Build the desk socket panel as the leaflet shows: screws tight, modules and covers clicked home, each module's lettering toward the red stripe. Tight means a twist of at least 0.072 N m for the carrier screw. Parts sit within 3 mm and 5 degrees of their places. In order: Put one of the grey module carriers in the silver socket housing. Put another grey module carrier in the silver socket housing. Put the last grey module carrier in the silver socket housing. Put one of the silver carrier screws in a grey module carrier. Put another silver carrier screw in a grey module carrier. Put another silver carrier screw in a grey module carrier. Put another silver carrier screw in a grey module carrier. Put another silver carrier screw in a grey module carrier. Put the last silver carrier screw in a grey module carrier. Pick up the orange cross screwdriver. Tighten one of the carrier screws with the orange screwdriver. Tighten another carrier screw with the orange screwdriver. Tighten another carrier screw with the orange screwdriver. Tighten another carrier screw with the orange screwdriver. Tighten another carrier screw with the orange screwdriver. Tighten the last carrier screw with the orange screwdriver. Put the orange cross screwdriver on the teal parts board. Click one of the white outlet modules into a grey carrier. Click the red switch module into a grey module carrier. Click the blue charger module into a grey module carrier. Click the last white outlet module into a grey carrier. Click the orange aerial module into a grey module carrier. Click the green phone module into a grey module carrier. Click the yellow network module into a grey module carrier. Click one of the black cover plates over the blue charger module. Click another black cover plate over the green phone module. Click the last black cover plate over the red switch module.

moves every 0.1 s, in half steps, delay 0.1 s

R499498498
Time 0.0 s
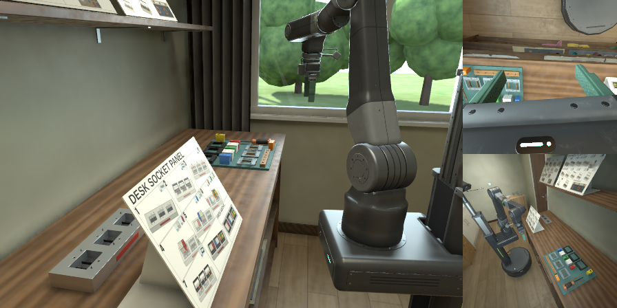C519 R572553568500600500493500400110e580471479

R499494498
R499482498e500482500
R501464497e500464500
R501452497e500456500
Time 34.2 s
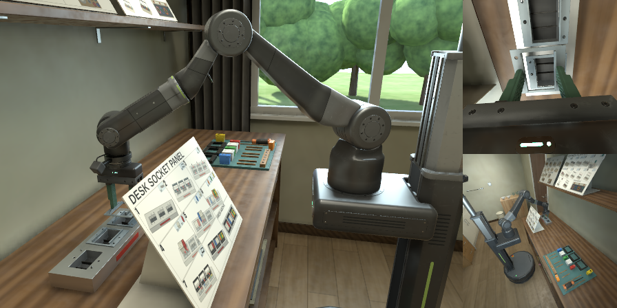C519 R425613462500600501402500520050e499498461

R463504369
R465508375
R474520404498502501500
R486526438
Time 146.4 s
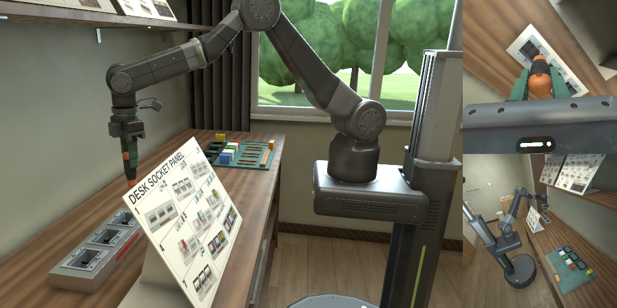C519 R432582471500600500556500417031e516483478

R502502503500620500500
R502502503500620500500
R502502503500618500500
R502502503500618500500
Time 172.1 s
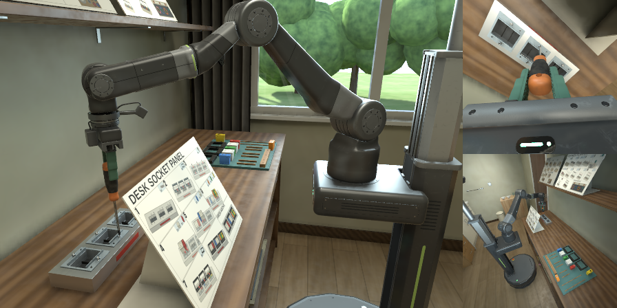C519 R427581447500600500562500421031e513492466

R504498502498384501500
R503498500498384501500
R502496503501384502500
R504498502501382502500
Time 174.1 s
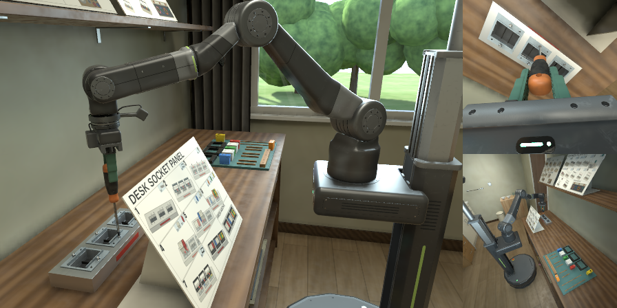C519 R427582448500600500538500408031e512492466

R504502502500618500500
R504502502500618500500
R502502503498618501500
R502502503498618501500
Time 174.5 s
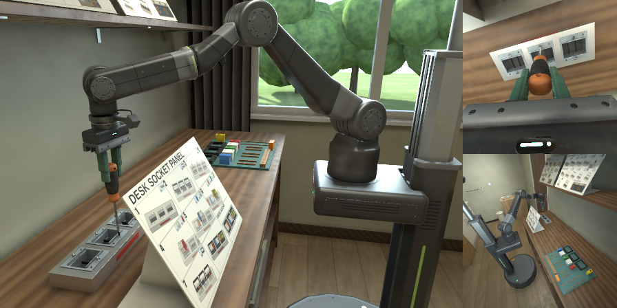C519 R427582448500600500452500412031e513492466

R504502502500620500500
R503502500500620500500
R503502500500618500500
R504502502498618501500
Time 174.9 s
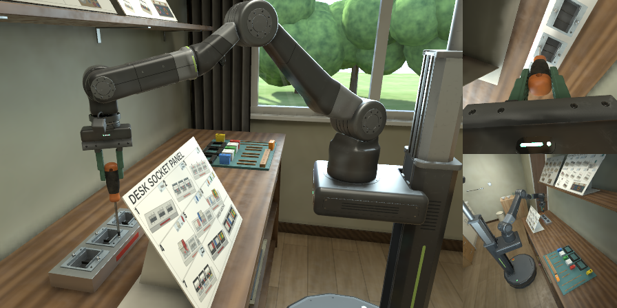C519 R427582448500600500402500482031e513492466

R504502502498620501500
R503502500500612500500
R503502500500568500500
R503502500500524500500
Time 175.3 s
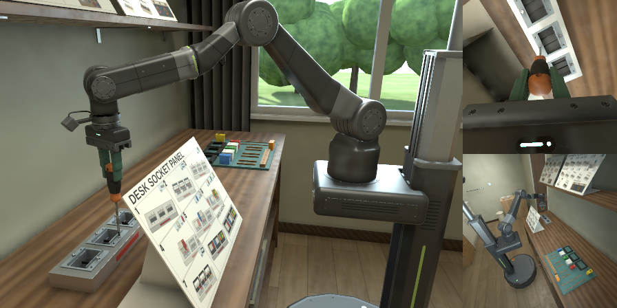C519 R427582448500600500423500563031e513492466

hold
hold
R504496502
R504490502500494500500
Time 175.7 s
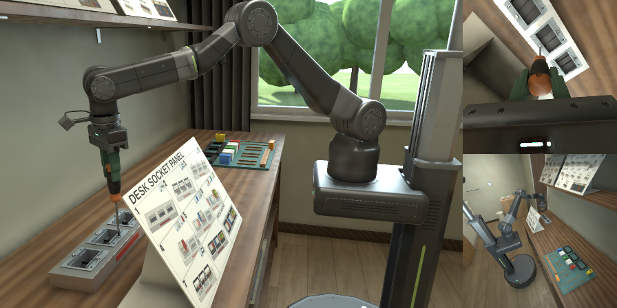C519 R427582448500600500429500571031e513492466

R502488503500452500500
R501492502500406500500
R501498502500388500500
R501498502498384501500
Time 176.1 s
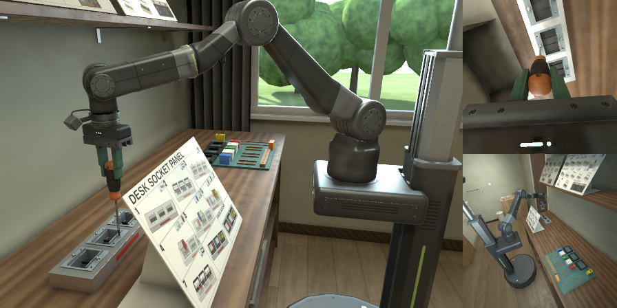C519 R427581448500600500405500531031e513491466

R501496502498384501500
R501496502500384500500
R503498500500384500500
R503498500500382500500
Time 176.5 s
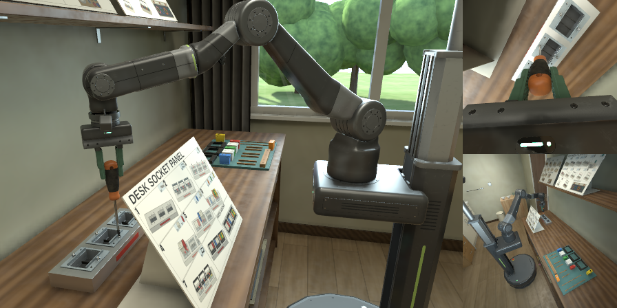C519 R427581448500600500416500446031e513491466

R501498502500382500500
R501498502500384500500
R503498500500384500500
R503496500500384500500
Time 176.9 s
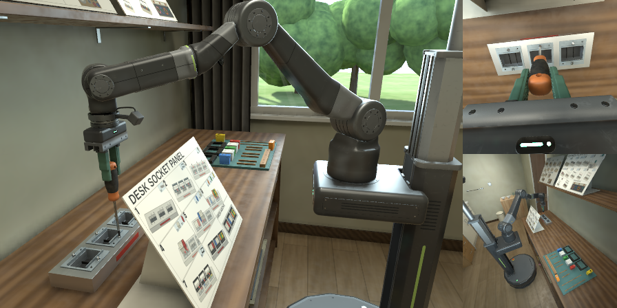C519 R427581448500600500489500401031e513492466

R503496500500384500500
R503498500498382501500
R503498500498382501500
R504496502501384502500
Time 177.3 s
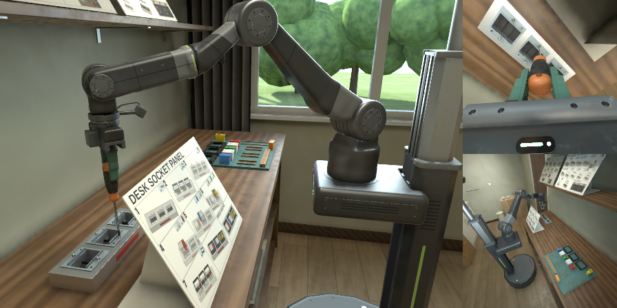C519 R427581447500600500570499429031e513492466

R504496502501384502500
R503498500500384500500
R503498500500384500500
R504498502500382500500
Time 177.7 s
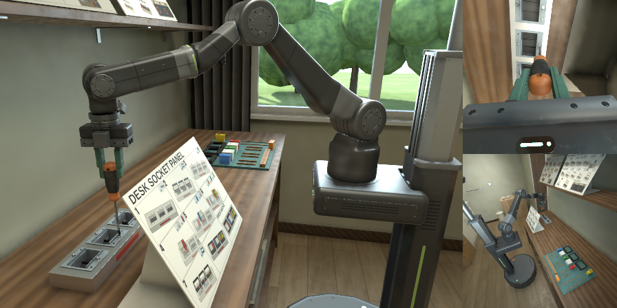C519 R427581447500600500600500509031e513491466

R504496502500382500500
R502498503500392500500
R502504503498432501500
R502510503498484501500
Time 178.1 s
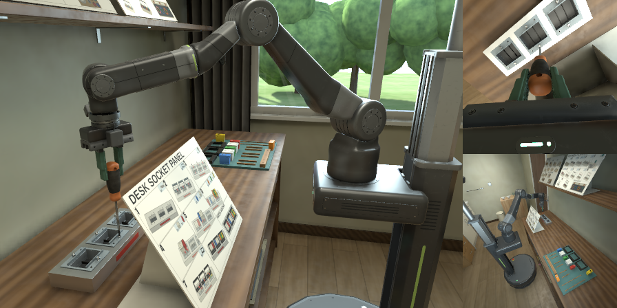C519 R427581447500600500562500579031e513491466

R503506500500546500500
R503504500500594500500
R503502500500614500500
R501502502500618500500
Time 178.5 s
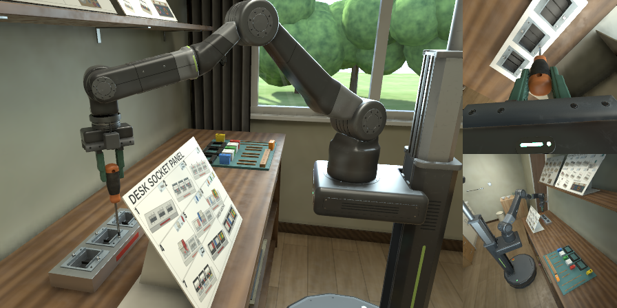C519 R427582447499600500589501546031e513491466

R501502502499618498500
R501502502499618498500
R501502502500618500500
R503502500500618500500
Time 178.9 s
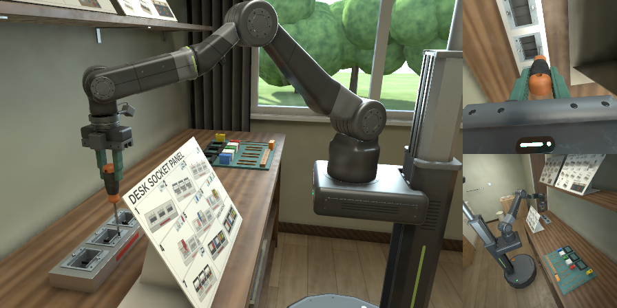C519 R427582447500600500592500460031e513492466

R504502502500618500500
R502502503498618501500
R502502503497618500500
R502502503499618498500
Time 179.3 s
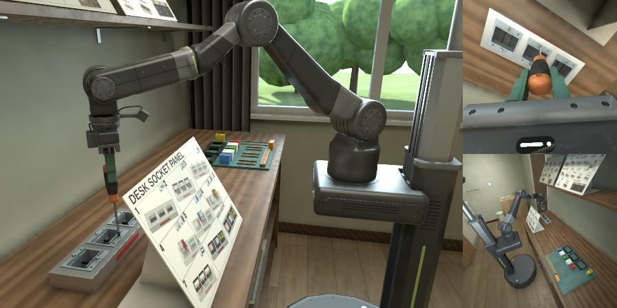C519 R427582448500600500527500404031e513492465

R503502500500618500500
R503502500500620500500
R504502502500620500500
R504502502498618501500
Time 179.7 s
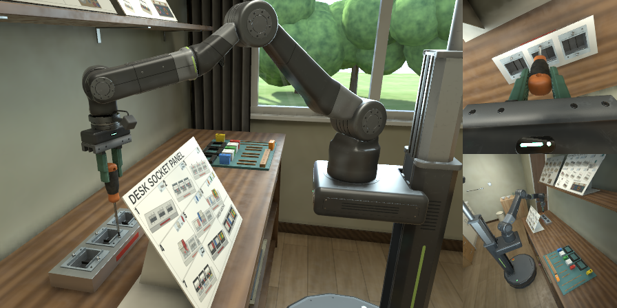C519 R427582448500600500442500418031e512492465

R504502502498618501500
R503502500500618500500
R503502500500618500500
R504502502498618501500
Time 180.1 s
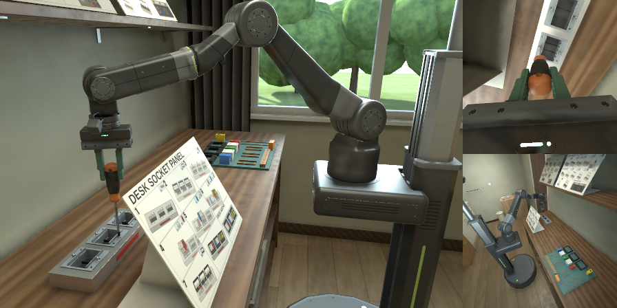C519 R427582448500600500400500493031e512492466

R504502502498618501500
R503502500500610500500
R503502500500570500500
hold
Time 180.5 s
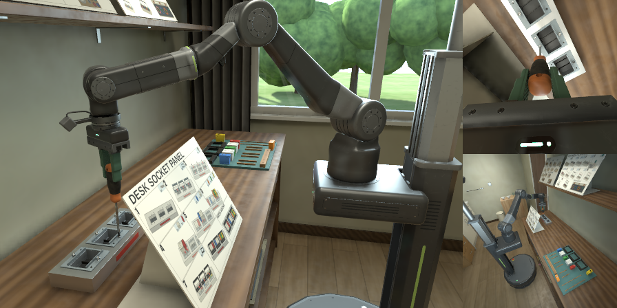C519 R427583448500600500426500568031e513492466

hold
hold
R501496502
R503490500500494500500
R504488502500452500500
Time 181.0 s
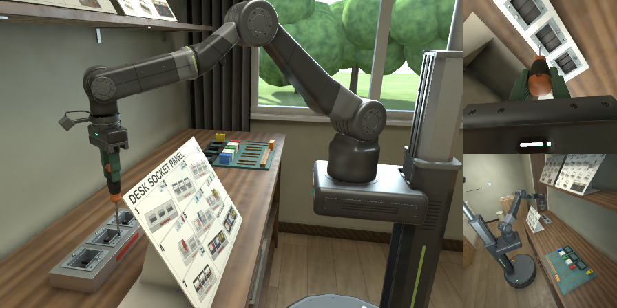C519 R427582448500600500429500571031e513492466

R502492503500406500500
R501498502500388500500
R501498502498384501500
R501496502498384501500
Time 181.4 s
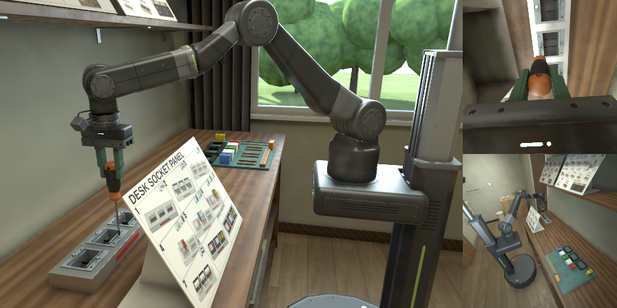C519 R427582448500600500400500510031e513491466

R501496502500384500500
R501498502500382500500
R503498500500382500500
R503498500500384500500
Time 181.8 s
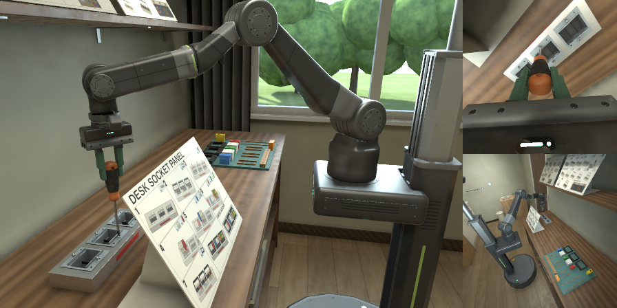C519 R427581448500600500430500429031e513491466

R503498500500384500500
R501498502500384500500
R501496502501384502500
R503496500500382500500
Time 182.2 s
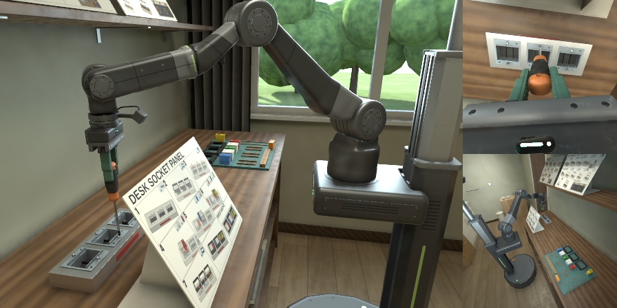C519 R427581448500600500521500402031e513492466

R503496500500382500500
R503498500498384501500
R503498500498384501500
R504498502500384500500
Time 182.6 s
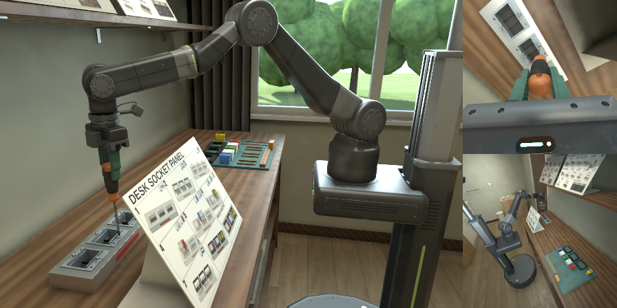C519 R427581447500600500584500446031e513491466

R504498502501384502500
R503498500501382502500
R504496502500382500500
R504498502500384500500
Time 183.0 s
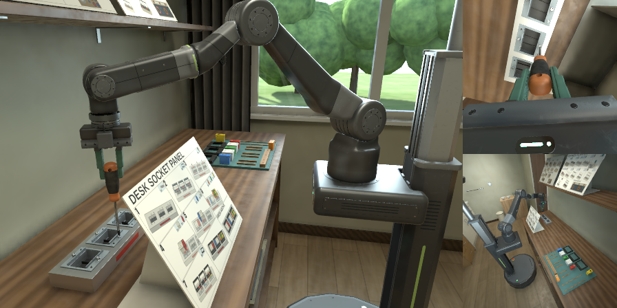C519 R427581447500600500595500531031e513491466

R502498503500392500500
R504504502500432500500
R501510502500484500500
R501506502500546500500
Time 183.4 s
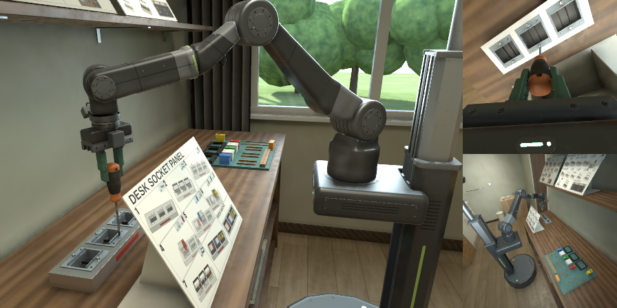C519 R427582447500600500559500581031e513491466

R502504503500594500500
R504502502500614500500
R503502500500618500500
R501502502500618500500
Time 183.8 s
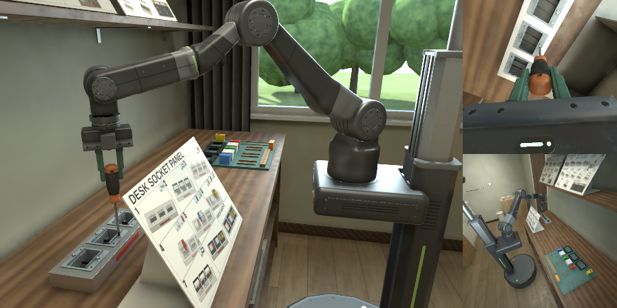C519 R427583447499600500597501526031e513492466

R501502502499618498500
R501502502499618498500
R503502500500618500500
R504502502500620500500
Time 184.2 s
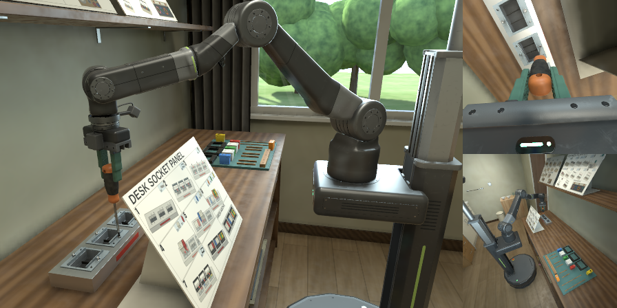C519 R427583447500600500581500442031e512492466

R502502503500620500500
R502502503497618500500
R502502503498618501500
R504502502500620500500
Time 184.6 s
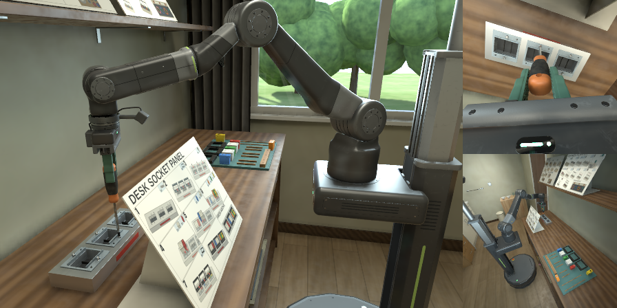C519 R427583448500600500506500400031e512492466

R503502500500620500500
R504502502500618500500
R504502502498618501500
R504502502498618501500
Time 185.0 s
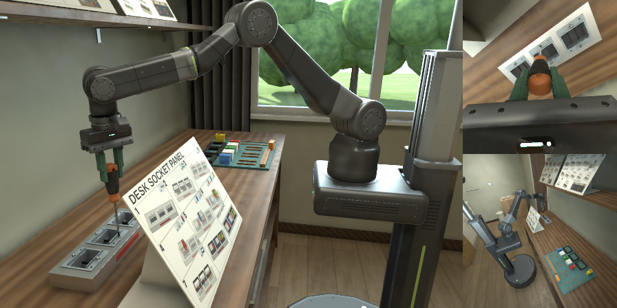C519 R427583448500600500426500433031e512492466

R503502500500620500500
R503502500500620500500
R504502502498618501500
R504502502498618501500
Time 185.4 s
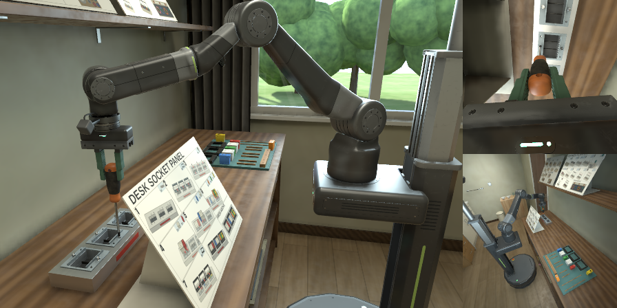C519 R427583448500600500403500526031e513492466

R503502500500610500500
R503502500500570500500
hold
hold
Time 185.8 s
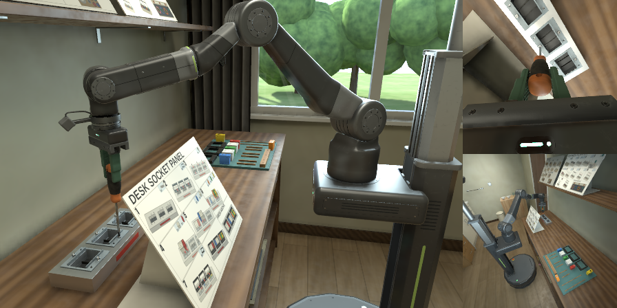C519 R427583448500600500429500571031e513492466

R501502502500502500500
hold
R503500500
R504496502
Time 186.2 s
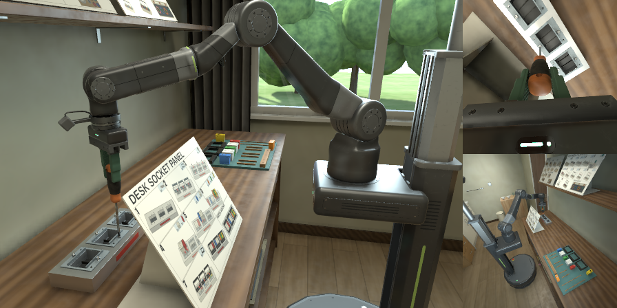C519 R427583448500600500430500571031e512492466

R504490502500492500500
R502488503500452500500
R501492502500408500500
R501498502498388501500
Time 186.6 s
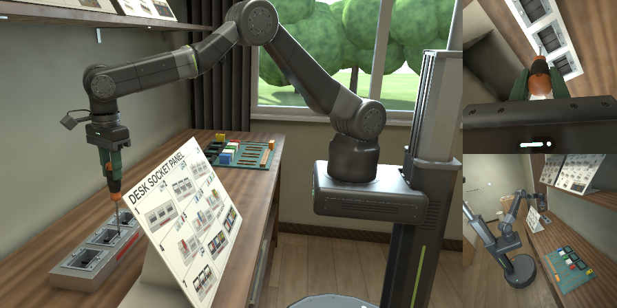C519 R427581448500600500414500551031e513491466

R501498502498384501500
R501496502500384500500
R501498502500382500500
R501498502500382500500
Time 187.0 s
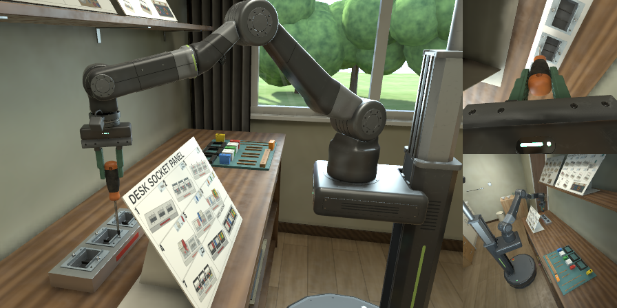C519 R427581448500600500406500466031e513491466

R501496502500384500500
R503498500500384500500
R503498500500384500500
R503496500500384500500
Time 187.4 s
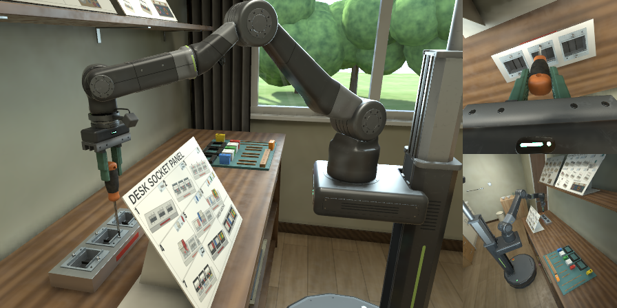C519 R427582448501600500467500406031e513492466

R502496499498382501500
R503498500498382501500
R503498500501384502500
R503498500501384502500
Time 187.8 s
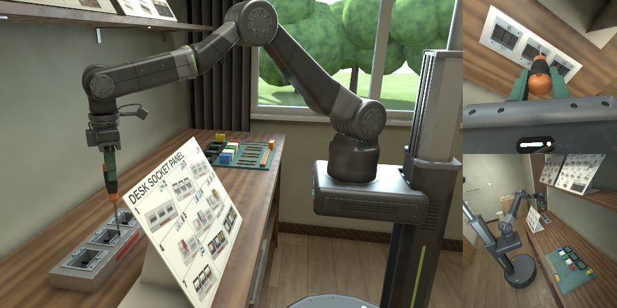C519 R427582448500600500553500415031e513492466

R503498500500382500500
R504496502500382500500
R504496502500384500500
R504498502500384500500
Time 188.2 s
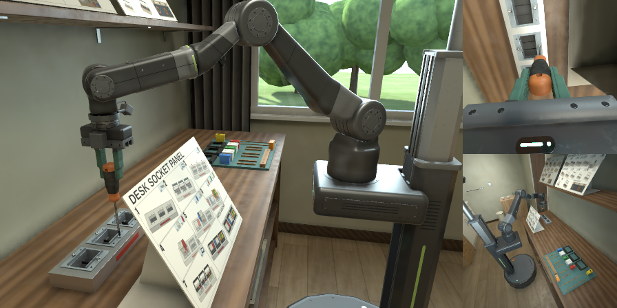C519 R427581447500600500600500498031e513491466

R504498502500384500500
R502498503500384500500
R502498503498392501500
R504504502498432501500
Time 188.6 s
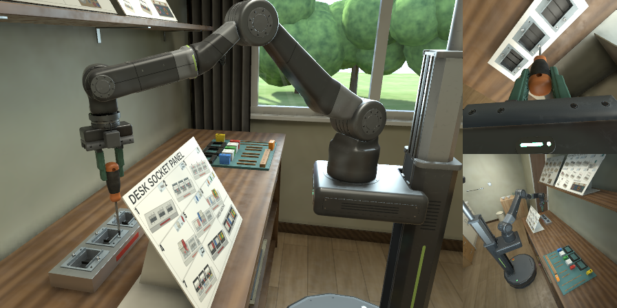C519 R427582447500600500573500568031e513491466

R503508500500484500500
R503508500500544500500
R501504502500594500500
R501502502500614500500
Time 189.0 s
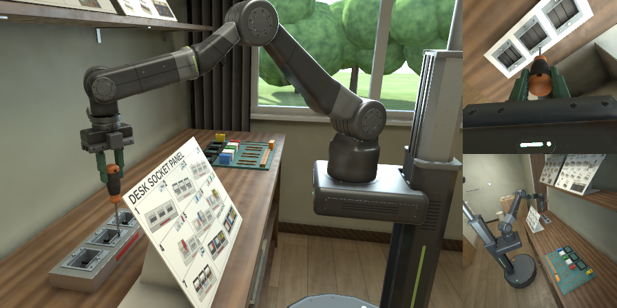C519 R427583447499600500576501564031e513491466

R501502502500618500500
R501502502500618500500
R501502502500618500500
R501502502500618500500
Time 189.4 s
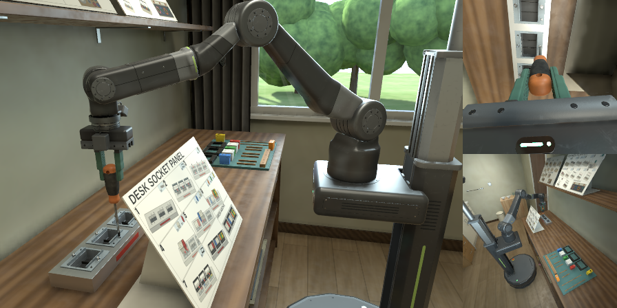C519 R427583447500600500598500482031e513492465

R502502503500618500500
R502502503498620501500
R502502503498620501500
R502502503499618498500
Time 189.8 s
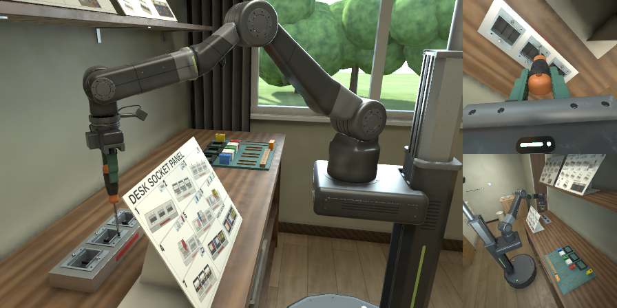C519 R427583448499600500548500412031e513492465

R501502502499618498500
R504502502500618500500
R504502502498618501500
R504502502498620501500
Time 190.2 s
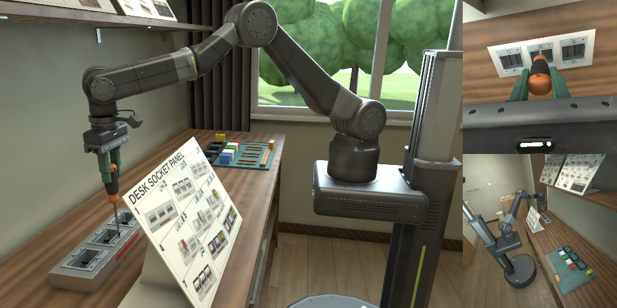C519 R427583448500600500462500407031e512492465

R504502502500620500500
R503502500500618500500
R504502502498618501500
R504502502498618501500
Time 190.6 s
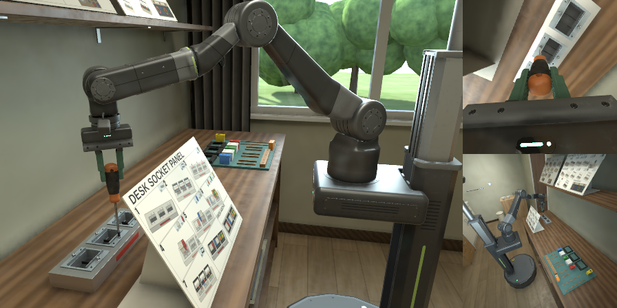C519 R427583448500600500402500482031e513492466

R503502500498618501500
R503502500500620500500
R503502500500612500500
R504502502500568500500
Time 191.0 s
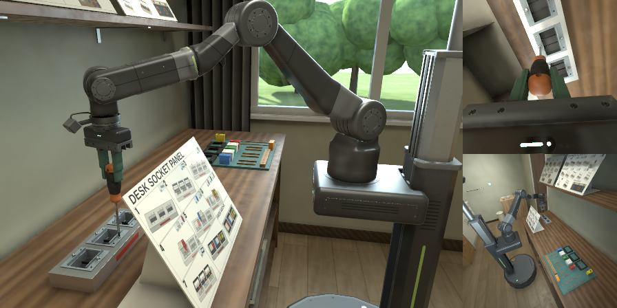C519 R427583448500600500417500556031e513492466

R502502503500524500500
hold
R503502500500502500500
hold
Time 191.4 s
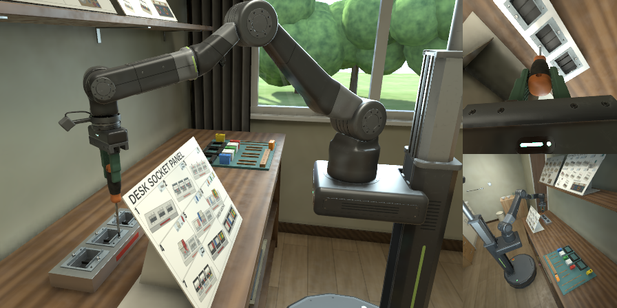C519 R427583448500600500430500571031e512492466

R504500502
R502496503
R502490503500492500500
R501488502500452500500
